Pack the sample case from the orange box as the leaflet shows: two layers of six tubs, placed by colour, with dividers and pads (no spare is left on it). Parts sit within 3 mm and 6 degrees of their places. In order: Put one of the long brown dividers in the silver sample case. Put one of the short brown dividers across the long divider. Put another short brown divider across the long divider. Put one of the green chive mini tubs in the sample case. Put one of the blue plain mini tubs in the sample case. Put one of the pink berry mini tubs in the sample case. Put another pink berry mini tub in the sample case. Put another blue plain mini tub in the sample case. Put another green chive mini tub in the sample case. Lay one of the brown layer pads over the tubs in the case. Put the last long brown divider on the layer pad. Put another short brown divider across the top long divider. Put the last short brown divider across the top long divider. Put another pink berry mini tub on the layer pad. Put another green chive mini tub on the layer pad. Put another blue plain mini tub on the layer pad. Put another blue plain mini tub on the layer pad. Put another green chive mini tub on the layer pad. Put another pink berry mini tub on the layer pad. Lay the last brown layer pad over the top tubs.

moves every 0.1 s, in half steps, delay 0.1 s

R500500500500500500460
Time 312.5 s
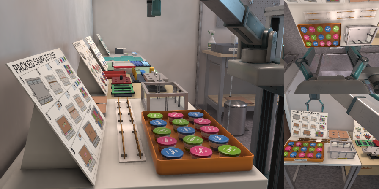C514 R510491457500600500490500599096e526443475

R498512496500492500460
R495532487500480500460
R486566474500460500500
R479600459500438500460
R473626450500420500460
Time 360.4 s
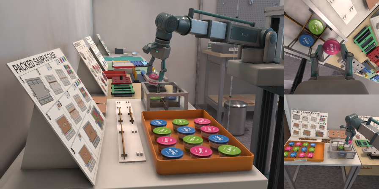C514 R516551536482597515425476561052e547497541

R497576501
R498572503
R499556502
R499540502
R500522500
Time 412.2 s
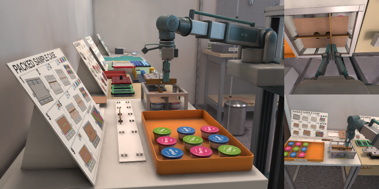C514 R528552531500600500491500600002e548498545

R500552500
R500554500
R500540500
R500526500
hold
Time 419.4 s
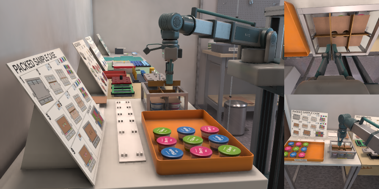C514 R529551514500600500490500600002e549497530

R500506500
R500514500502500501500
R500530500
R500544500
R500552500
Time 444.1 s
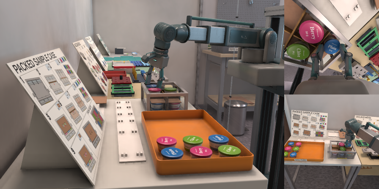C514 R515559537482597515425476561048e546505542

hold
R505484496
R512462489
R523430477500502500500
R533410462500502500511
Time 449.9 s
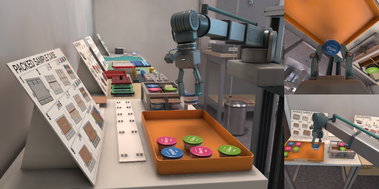C514 R541551468511599491427514567053e551497492

R465470638494494491500
R464476635493496493500
R467484627494496494500
R476500600496498495500
R484512564498498496500
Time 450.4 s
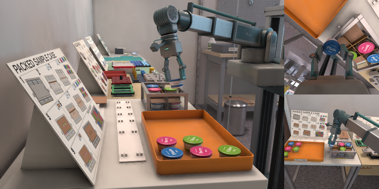C514 R533545499517597485425523563053e542493523

R492514530
hold
hold
hold
R503514499
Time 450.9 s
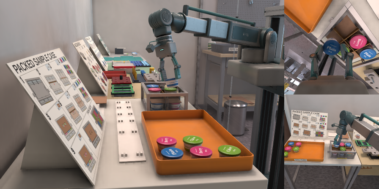C514 R530546508519597485425525562053e540494531

R503530499
R504548498
R504554498
R504548498
R503536499
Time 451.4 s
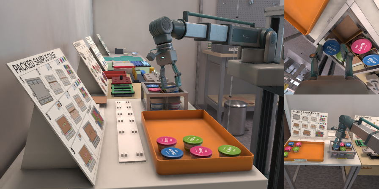C514 R531555507519597485425525562053e540501531

R501520498
R501512498500500500510
R500504500500500500504
hold
hold
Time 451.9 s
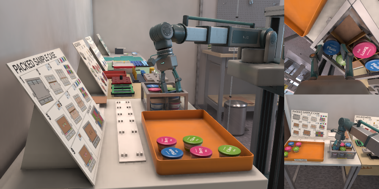C514 R531559507519597485425524562054e541505531

hold
hold
R501500498500500500492
R505498496
R506498494
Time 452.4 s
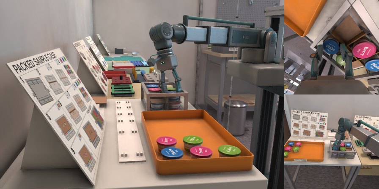C514 R531559507519597485425524562049e541505531

R506498494
hold
hold
hold
R494480506
R487458505500502500500
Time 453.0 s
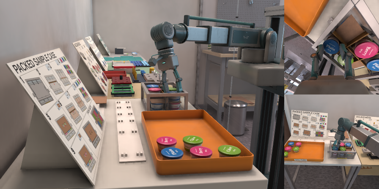C514 R532559506519597485425524562049e541505530

R480432484504516501500
R478422451510532500511
R486442406514550500500
R497476372517562500500
R509508351517570500500
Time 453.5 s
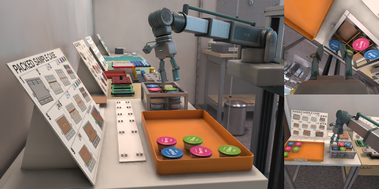C514 R529545499516598486437521575054e539493522

R512524346516572501500
R515530349514572500500
R515530349513572502500
R515530349512572503500
R515532349511572505500
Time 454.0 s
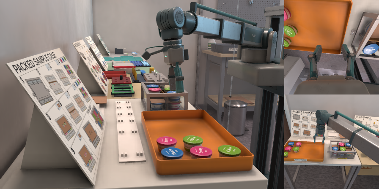C514 R531549468511599492482510598060e542496487

R516532351511572505500
R516534351511572505500
R515540356508570506500
R513548366507564507500
R508548402504548505500
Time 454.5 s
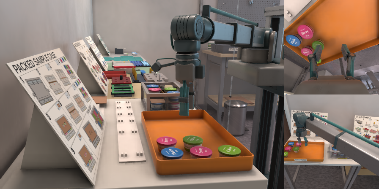C514 R535558430503600498543500590060e547502452

R505544438502532504500
R503530473
hold
hold
hold
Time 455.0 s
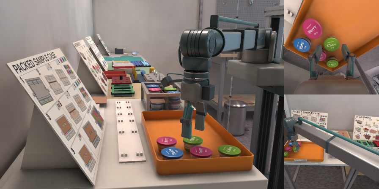C514 R536566416500600500563500577060e549510437

hold
hold
R500516500
R501530498
R501532498
R498520499
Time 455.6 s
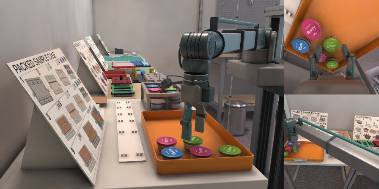C514 R536567416500600500563500577060e549512437

R500510500
hold
hold
R500500500500500500489
hold
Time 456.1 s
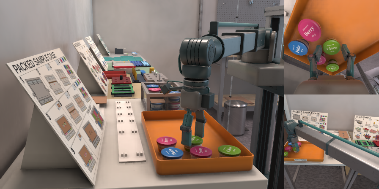C514 R536571416500600500563500577060e549514437

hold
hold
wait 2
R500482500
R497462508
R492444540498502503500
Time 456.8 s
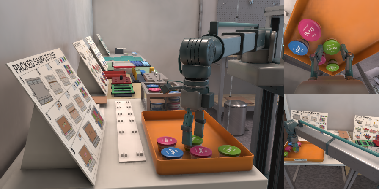C514 R536571416500600500563500577052e549514437

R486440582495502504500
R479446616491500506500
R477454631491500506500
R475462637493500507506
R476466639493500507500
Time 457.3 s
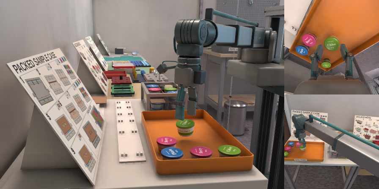C514 R532558434497600495564506577053e548503457

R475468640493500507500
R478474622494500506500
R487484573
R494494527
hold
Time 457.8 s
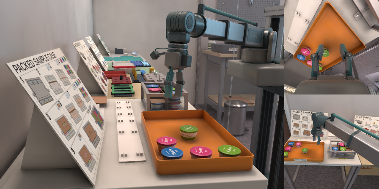C514 R528552463492599490563513577049e548497487

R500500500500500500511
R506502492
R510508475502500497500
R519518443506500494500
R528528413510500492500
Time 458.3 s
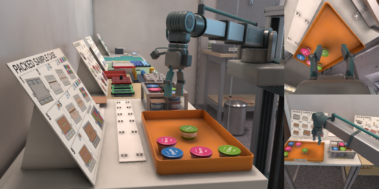C514 R528552461493599490563512577060e548498486

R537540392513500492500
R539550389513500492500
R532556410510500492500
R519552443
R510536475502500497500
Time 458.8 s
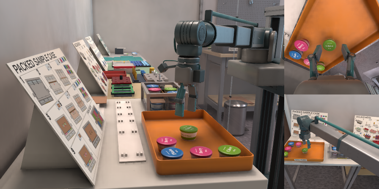C514 R536561439499600499563502577060e550505461

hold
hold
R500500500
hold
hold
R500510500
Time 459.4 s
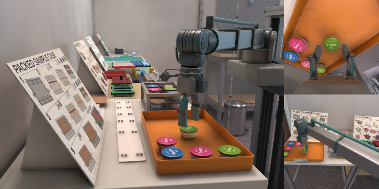C514 R537566436500600500564500577060e550510457

R500526500
R500532500
R500526500
hold
hold
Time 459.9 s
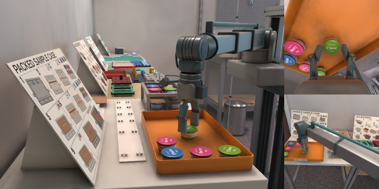C514 R537571436500600500563500577060e550514457

R500502500500500500489
hold
hold
hold
hold
hold
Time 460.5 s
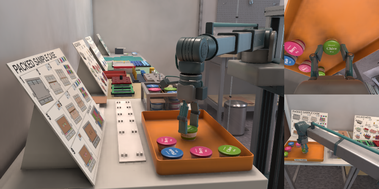C514 R537571436500600500563500577053e550514457

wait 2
R500482500
R499464504499500502500
R493438529498500503500
R485426562495500504500
R477426595494500506500
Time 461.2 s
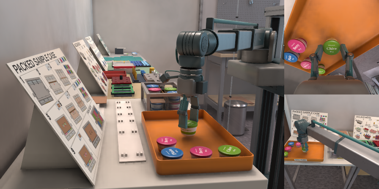C514 R536566438499600500563501577053e551509459

R472440616491500506500
R469454624490500508500
R468462630490500508500
R467466632492500509500
R467466632492500509500
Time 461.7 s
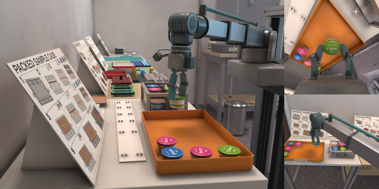C514 R530552463494600492563510577053e549498487

R467470632491500510500
R468470630491500510500
R469478629492500509500
R470486620493500507500
R477500591494500506500
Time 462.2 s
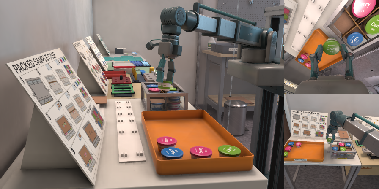C514 R522545493487598484562520576053e548493519

R484510559
R493512529
R496508509499500502500
hold
hold
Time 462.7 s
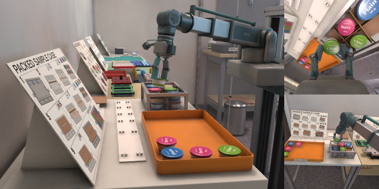C514 R519546507485597481561524575053e547494532

hold
R500514500
R499530497
R499548497
R498554496500502500500
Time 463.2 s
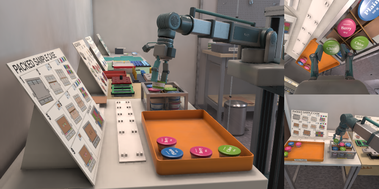C514 R519550506484597481561525575053e547497533

R498548499
R498536499
R498522499
R500512500500500500510
R500504500500500500504
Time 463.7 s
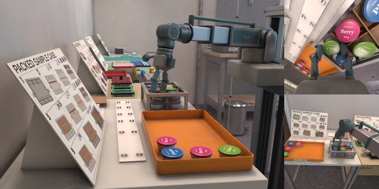C514 R518559506484597481562524575053e547505532

hold
hold
R498498499500500500492
R496498495
R496498492
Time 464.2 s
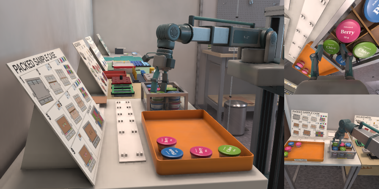C514 R518559506484597481562524575049e547505532

hold
R498500496
R498500499
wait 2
R504482505
R509460511
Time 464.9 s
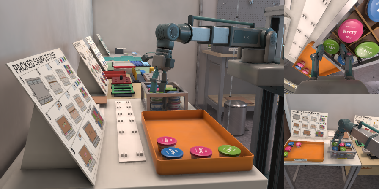C514 R518559505484597481562524575049e546505531

R519426518501498498500
R525410510501498498511
R518430459504496498500
R508470402508494496500
R498506364511492495500
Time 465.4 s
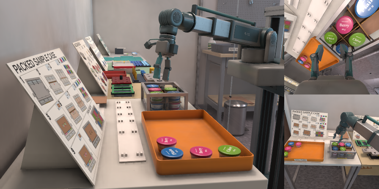C514 R521544505485597482561524576055e549493531

R495522354511490495500
R494526356509490494500
R494528356509490494500
R494530356509492494500
R495528357509492494500
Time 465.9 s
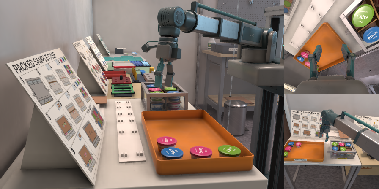C514 R520548473491599489556514581060e543494497

R495528357506492494500
R494530356506490494500
R494532356507490493500
R495532357507490493500
R494540363507492493500
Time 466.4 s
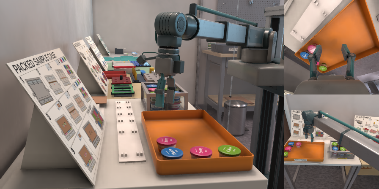C514 R519554443495600495551507585060e537500462

R495546376506492494500
R496546410505494496500
R498542446
R498526477
R500512493
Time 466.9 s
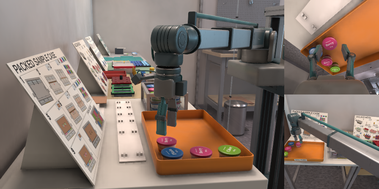C514 R518565415500600500546500589060e532508435

hold
hold
hold
R498516499500506500500
R498530499500510500500
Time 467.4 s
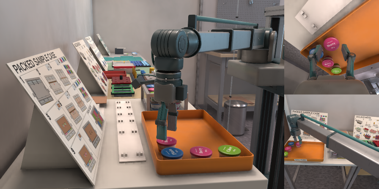C514 R518566414500600500546500589060e532510435

R500532500500510500500
R500520500
hold
R500504500
R500502500500500500489
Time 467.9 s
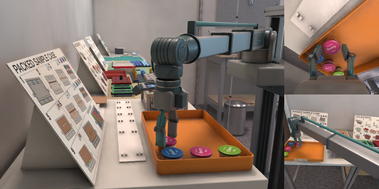C514 R518571414500600500551500586060e532514435

hold
hold
hold
hold
hold
R500480500
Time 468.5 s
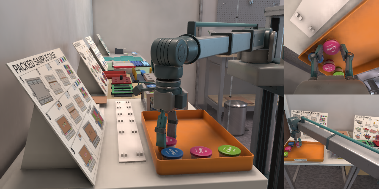C514 R518571414500600500551500586053e532514435

R502460508
R503444546501500498500
R507442589505502496500
R510446625506504494500
R511454640506506494500
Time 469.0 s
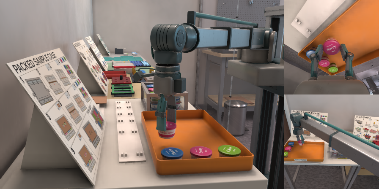C514 R519563421501600501551499586052e533507441

R512462646506506494500
R513466649508506496500
R513468649509506494500
R513470649509506494500
R511468648509504494500
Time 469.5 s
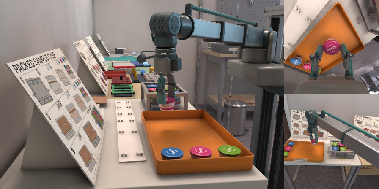C514 R522553458506600506555492583052e535499470

R511468648508504496500
R511468648508506496500
R511470648508506496500
R511468648508506496500
R510468649508506496500
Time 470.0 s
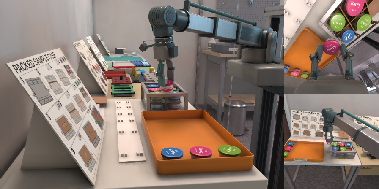C514 R524546492510599511558485580052e537493500

R513470649509504494500
R513476649509504494500
R512490643508504496500
R510508635508506496500
R507526597507504497500
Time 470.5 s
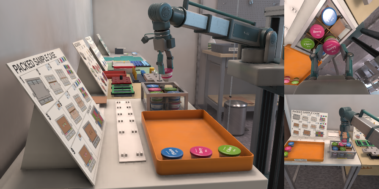C514 R527541526514598516561479577052e539489529

R505536557
R503528521503500499500
R500514507
hold
hold
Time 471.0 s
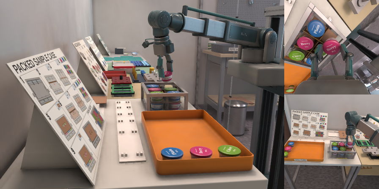C514 R528546537515597519561476575052e540494540

hold
R500514500
R502530501
R503548502
R503554502
R503548502
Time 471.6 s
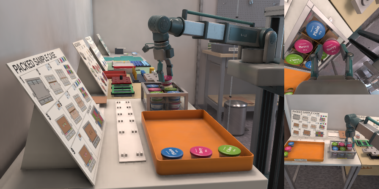C514 R528552537516597519561476575052e540498540

R502538501
R502522501
R502512501500500500510
R500504500500500500504
hold
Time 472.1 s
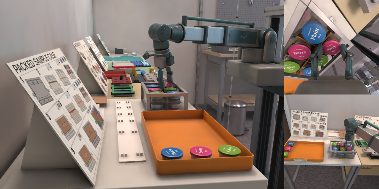C514 R529559537516597519561476575053e541505540

hold
hold
hold
R500498500500500500492
R502498504
R506498509
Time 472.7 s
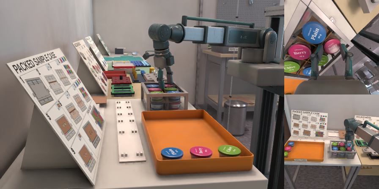C514 R528559537516597519561476575049e540505540

hold
hold
hold
hold
R496484495
R491464489
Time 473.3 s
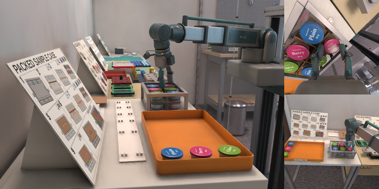C514 R529559538516597519561476575049e541505541

R481432478
R467412470501504503482
R430428475498514506500
R393460483499526509500
R367496493498534511500
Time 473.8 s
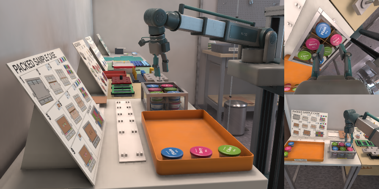C514 R520544533514597517566478572040e535493537

R359512494497536512500
R360522500495536514500
R360524500494534513500
R362526501494534513500
R362526501495534511500
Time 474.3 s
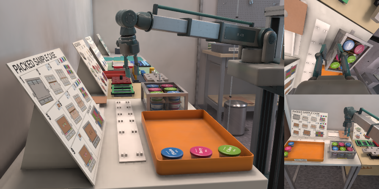C514 R488547532509599511585486551031e508493538

R362528501495536511500
R361530503493536510500
R364536502493536510500
R368542503493534510500
R382558500492530509500
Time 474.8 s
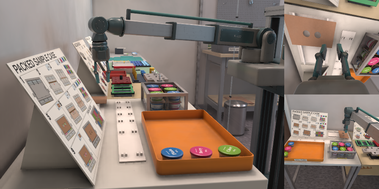C514 R456554533504600504597495525031e480498540

R401572501493526507500
R435568500497518505500
R467554499498510503500
R490532500
hold
